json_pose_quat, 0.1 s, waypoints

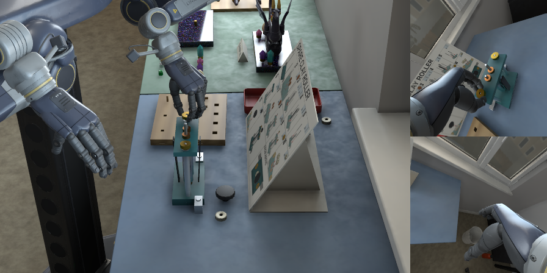R 361 -470 387, 0 0 -100, 100 0 0, 96, tips 15 -12 123, 21 106 124, 4 106 125, -13 107 122, -28 104 102. L 307 15 183, -1 0 -100, -96 29 1, 18, tips 17 -30 124, 23 -64 125, 6 -63 124, -10 -41 63, -21 -40 57. Base. Camera 1014 -1256 1100, -38 73 -56, 90 44 -3
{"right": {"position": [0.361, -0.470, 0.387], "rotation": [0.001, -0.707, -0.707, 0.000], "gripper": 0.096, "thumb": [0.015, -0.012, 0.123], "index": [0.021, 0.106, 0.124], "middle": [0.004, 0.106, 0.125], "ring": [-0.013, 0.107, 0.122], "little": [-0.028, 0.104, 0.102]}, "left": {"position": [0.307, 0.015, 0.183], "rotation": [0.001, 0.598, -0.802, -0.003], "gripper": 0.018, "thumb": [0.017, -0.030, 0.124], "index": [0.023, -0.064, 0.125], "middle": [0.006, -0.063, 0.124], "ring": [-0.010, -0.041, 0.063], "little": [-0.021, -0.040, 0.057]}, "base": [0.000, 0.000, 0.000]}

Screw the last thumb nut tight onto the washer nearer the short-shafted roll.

{"right": {"position": [0.362, -0.471, 0.386]}, "left": {"position": [0.309, 0.015, 0.183], "rotation": [0.000, 0.426, -0.905, -0.004], "gripper": 0.004, "thumb": [0.015, -0.044, 0.120], "index": [0.022, -0.058, 0.123], "middle": [0.006, -0.057, 0.122], "ring": [-0.010, -0.041, 0.061], "little": [-0.021, -0.040, 0.055]}}
